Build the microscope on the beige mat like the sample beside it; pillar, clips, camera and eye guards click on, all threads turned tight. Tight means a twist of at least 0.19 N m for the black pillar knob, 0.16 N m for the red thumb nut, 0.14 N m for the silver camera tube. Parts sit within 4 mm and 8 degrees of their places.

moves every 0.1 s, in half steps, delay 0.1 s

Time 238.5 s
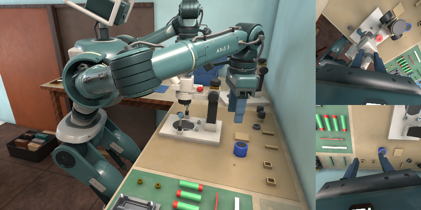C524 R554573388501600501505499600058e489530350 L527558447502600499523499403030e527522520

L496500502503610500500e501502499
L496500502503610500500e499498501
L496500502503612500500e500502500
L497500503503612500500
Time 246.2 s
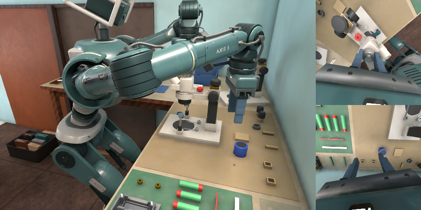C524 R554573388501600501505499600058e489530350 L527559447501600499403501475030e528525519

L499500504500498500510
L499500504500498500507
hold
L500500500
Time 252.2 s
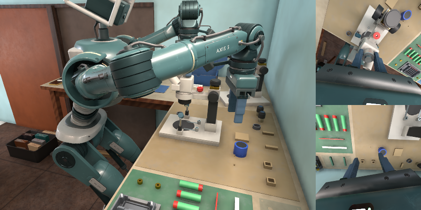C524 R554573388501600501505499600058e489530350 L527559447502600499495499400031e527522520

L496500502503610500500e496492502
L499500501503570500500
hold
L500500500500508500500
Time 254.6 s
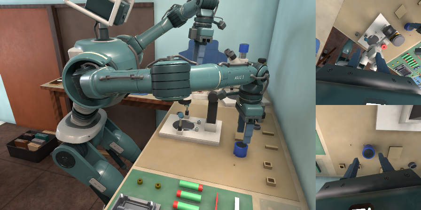C524 R570601406502600500506500600058e507539364 L538552462488599496533500406043e521513534

R500504500 L526512525496422507500e497508543
L525512523493422507500
R500500500 L525512523492424506500
L525512523493424505500
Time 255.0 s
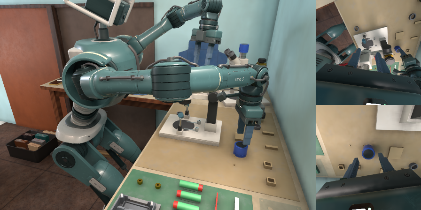C524 R570602406502600500506500600058e507539364 L543554466488598486575500434043e521514541

L525512523493426502500e481496542
L528512522493426502500e477492541
L528510522490428502500e479492538
L528512522492428500500e478492537
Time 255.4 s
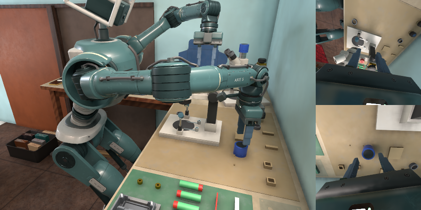C524 R570603406502600500506500600058e507539364 L549557471496597476599500484043e517514551

L530516524493428499500e478492531
L530518524491428498500e477490525
L530518524493430496500e479488521
L528522522493432496500e482486511
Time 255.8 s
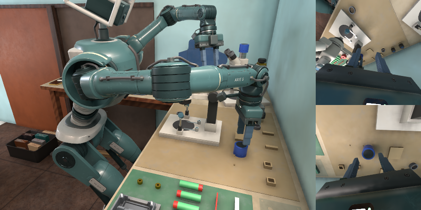C524 R570602406502600500506500600058e507539364 L556561477514595471590500543043e511512559

L530526521494432495500e485484505
L531530519494434495500e488482495
L529534518496436496500e492480485
L524532516497446495500
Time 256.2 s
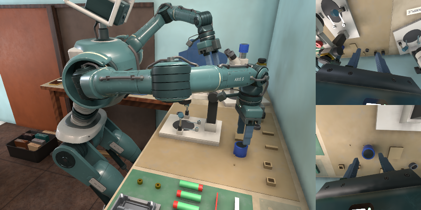C524 R570602406502600500506500600058e507539364 L562567482530593478558500581043e509508558

L518526510498460496500
L512518508498472496500
L507512504500482497500
L504508501500490500500
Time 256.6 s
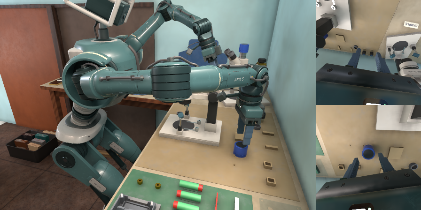C524 R570602406502600500506500600058e507539364 L566572484538591486535500594043e509506555

L501506501500494500500
L501504501
hold
hold
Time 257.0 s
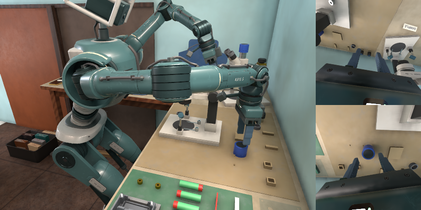C524 R570602406502600500506500600058e507539364 L566573484539591488529500596043e509506554

hold
R497520500
R497540500501500501500
R497544500
R499536499
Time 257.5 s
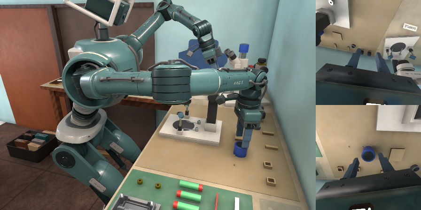C524 R570607406501600501506499600058e507541364 L566573484539591488530500596043e509506554

R497532500
R500526500
R500516500
hold
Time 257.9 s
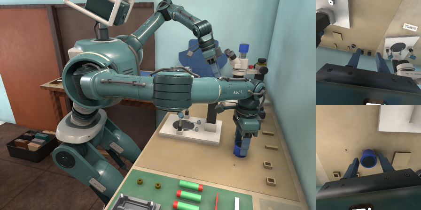C524 R570614406501600501506499600058e508545364 L566573484539591488530500595043e509506554

hold
R500500500500500500460
R500500500500500500460
R500500500500500500460
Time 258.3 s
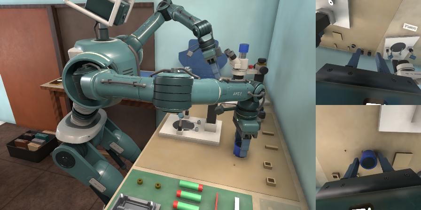C524 R570614406501600501506499600047e508545364 L566573484539591488530500595043e509506554

R500500500500500500460
R500500500500500500490
R500500500500500500490
R500500500500500500490
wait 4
R499474501
R497446503
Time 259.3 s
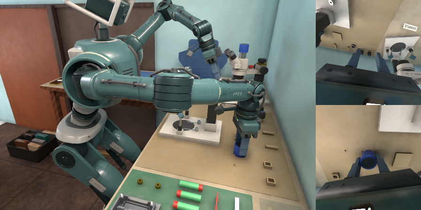C524 R570614406501600501506499600043e508545364 L566573484539591488530500595043e509506554

R493418507e490458499
R488402513e487448502
R481396518
R479396521
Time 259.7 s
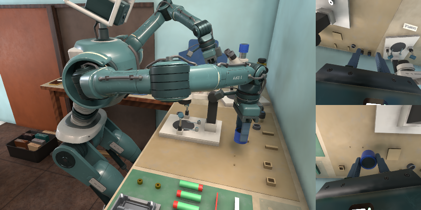C524 R568598407501600501506499600043e506537364 L566573484539591488530500595043e509506554

R479394521
R479392521
R479394521e488450516
R477396523e488448519
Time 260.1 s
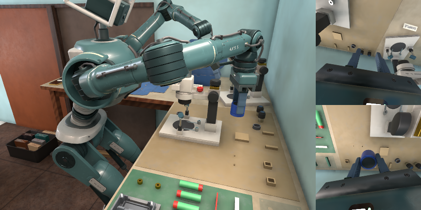C524 R563573412501600501506499600043e503525366 L566573484539591488530500595043e509506554

R473396527499500499500e488452522
R468402533e488456522
R456412544e487456523
R445426553e486458522
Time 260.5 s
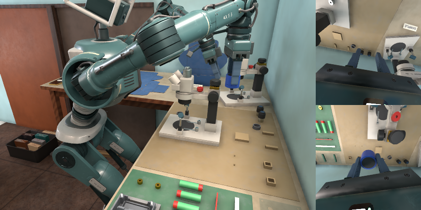C524 R556551419502600500506500600043e500515371 L566573484539591488530500595043e509506554

R434446562e486464519
R429460571e487468521
R425474572500498500500e488472522
R423484574e490474523
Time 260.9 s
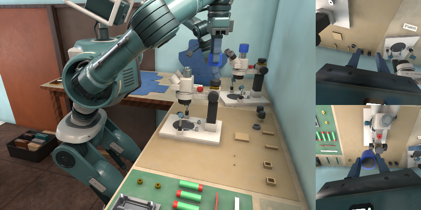C524 R541540433502600500505500600043e497507375 L566573484539591488530500595043e509506554

R429498568e494478522
R440508559e497482519
R463520539
R483526519
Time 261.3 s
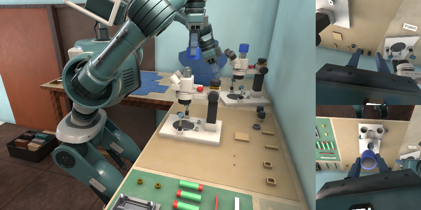C524 R528540445502600500505500600043e496504379 L566573484539591488530500595043e509506554

R495524506
R500516500
R500510500
R500508500
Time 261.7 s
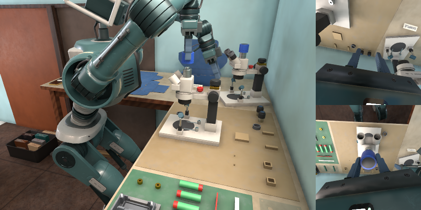C524 R525545448502600500505500600043e497505379 L566573484539591488530500595043e509506554

hold
hold
hold
R501504499
R501510499
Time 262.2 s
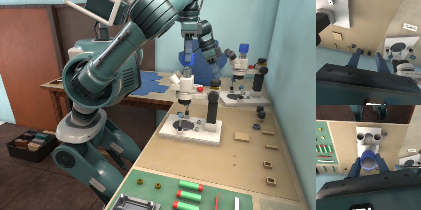C524 R525545448502600500505500600043e497505378 L566573484539591488530500595043e509506554

R500512500499502499500
R500512500
R500510500
R500510500
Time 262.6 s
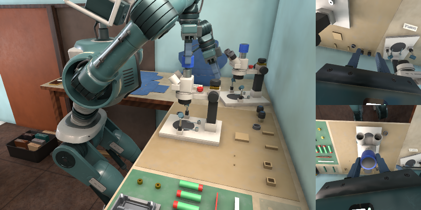C524 R525548447503600499505500600043e498506378 L566573484539591488530500595043e509506554

hold
hold
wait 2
R500502500
R500510500
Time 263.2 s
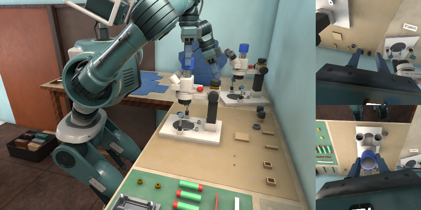C524 R525549447503600500505500600043e498506378 L566573484539591488530500595043e509506554

R501518499
R501522499
R501530499
R501536499
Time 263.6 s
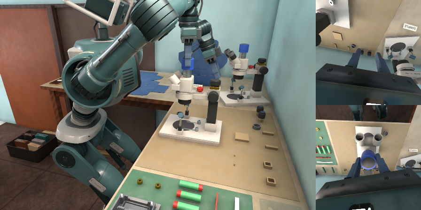C524 R525550447503600500506499600043e498507377 L566573484539591488530500595043e509506554

R501540499
hold
R501538499
hold
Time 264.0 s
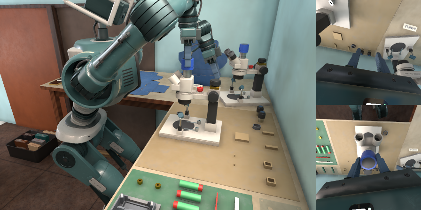C524 R525550448504600500506499600043e498507377 L566573484539591488530500595043e509506554

hold
R501522499e500502500
R501508499
R501500499
R500496500
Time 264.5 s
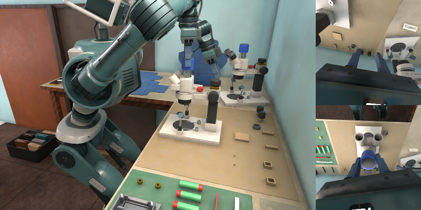C524 R525550448504600500506500600043e497506377 L566573484539591488530500595043e509506554

R500494500
hold
hold
R499496499500500500500
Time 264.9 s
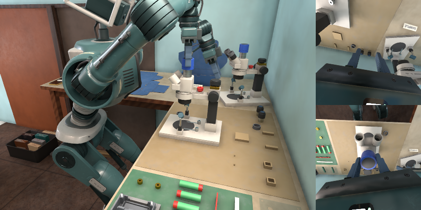C524 R526550448503600500505500600043e497506378 L566573484539591488530500595043e509506554

hold
hold
R500492500
hold
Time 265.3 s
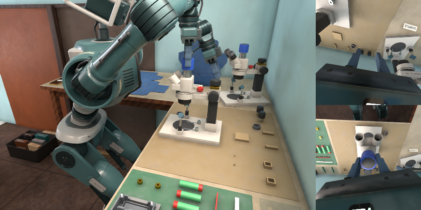C524 R526550447503600500505500600043e497506377 L567573484539591488530500595043e509506554

hold
R497492500
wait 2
R499498499
R499502499500500500511
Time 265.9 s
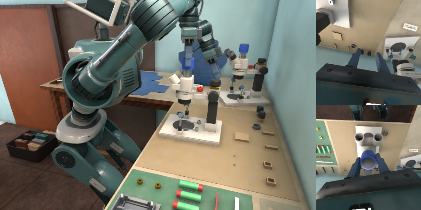C524 R526550447503600500505500600043e497506377 L567573484539591488530500595043e509506554

R500502500
hold
hold
R500500500 L506502500
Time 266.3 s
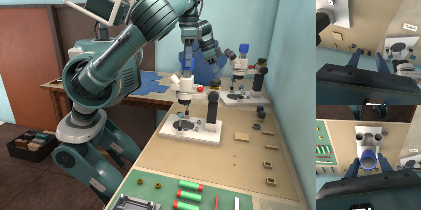C524 R526550447503600500505499600054e497507377 L566573484539591488530500595043e509506554

R499482499 L530512497
R499462499 L559522491
R500456497 L583532488e542528462
R498458490 L598538486e547538453
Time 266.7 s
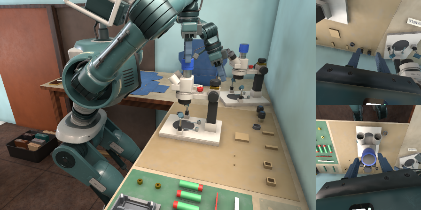C524 R525545447503600500505500600054e497505378 L575576483539591488530500595043e513509552

R494468471500498497500 L603540484e549548448
R488480447 L605540484e549556445
R483496423500496494500 L605538484e548562441
R482510409500496492500 L603540484e543568434
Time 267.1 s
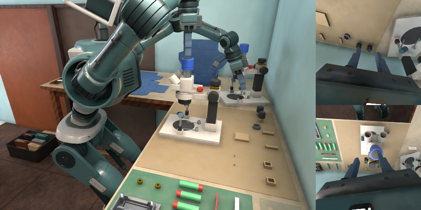C524 R523539436506600500503500600054e491506370 L600586480538592488530500596043e526522537

R480522402501496490500 L590544486e535570434
R479530403501494490500 L574546489e528568439
R481540408498494490500 L549544493e517554457
R482550415498494490500 L524538497
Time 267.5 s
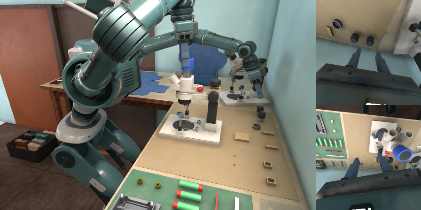C524 R519545415514599501500499600054e479516351 L616596478538592488529500596043e532536525

R486550431500496494500 L508524500
R490546445500498494500 L503514500
R494534465 L501508499
R495524479499498499500 L500508500
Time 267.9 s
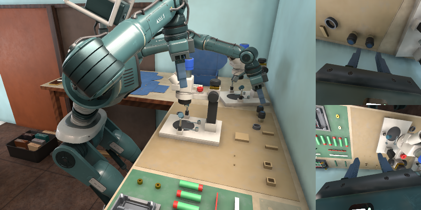C524 R517554404518598501497499600054e472526343 L617600478538592488529500596043e533539524

R497516489
R500510492500500500500
R500506494
R498504496
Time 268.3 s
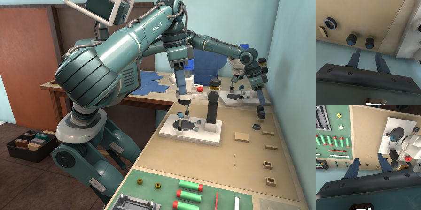C524 R517557401519598501497500600054e469529340 L617601478539591488529500596043e533539524

hold
hold
hold
L500518500
L501536499
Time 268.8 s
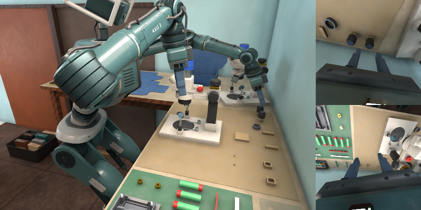C524 R517558401519598501497500600054e468530340 L617601478539591488529500596043e533540524

L503540500
L503532500
L500528500500502500500
L499524499
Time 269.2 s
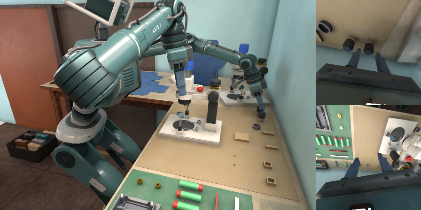C524 R517558401519598501497500600054e469530340 L617608478538592488529500596043e534544523

L500514500
L500506500
L500500500
L500500500500500500460
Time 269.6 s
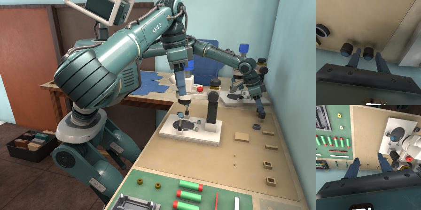C524 R517558401519598501497500600054e468530340 L617612478538592488530500595043e534546523

L500500500500500500460
L500500500500500500460
hold
hold
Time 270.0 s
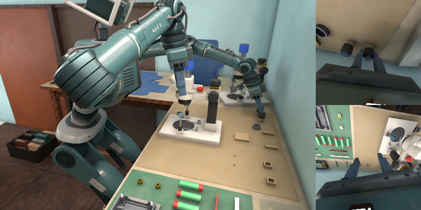C524 R517558401519598501497500600054e469530340 L617612478538592488530500595028e534546523

hold
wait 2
L497476500500502500500
L493448499503506500500e493464507
L477424498506514500500e492444515
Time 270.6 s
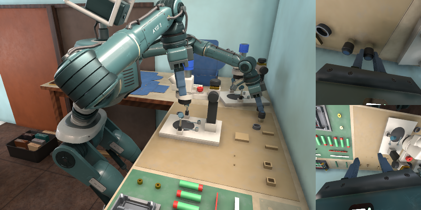C524 R517558401519598501497500600054e469530340 L616606478538592488532499595027e533542524

L463414496510522501500e483434525
L450408496511530499500e481432534
L442410493511534499500e477434535
L439410494514536499500
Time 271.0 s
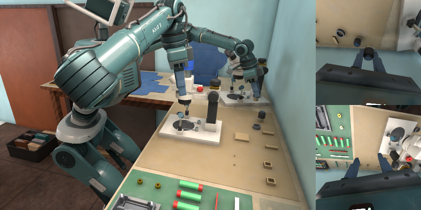C524 R517558401519598501497500600054e468530340 L608590477537592487548493587027e531531529

L440410492515538498500
L440410492515542495500
L437414492515544492500e468448527
L432420493514544491500e463448529
